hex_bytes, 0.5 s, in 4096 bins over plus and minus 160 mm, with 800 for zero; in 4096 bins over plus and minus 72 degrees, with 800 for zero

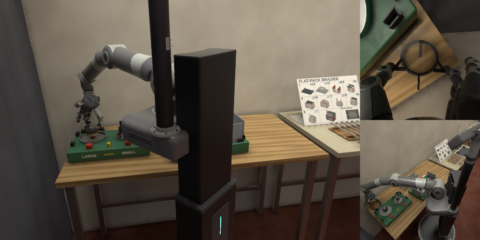R -538 580 1499, 0 100 0, -81 0 59, 122, tips 0 -75 176, 30 112 167, 0 70 178, -30 106 171. Base. Camera 656, -1 36 93, 100 3 0

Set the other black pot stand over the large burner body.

8A173C41C8008008004B780080080080076684E8008008008007E780A800800800
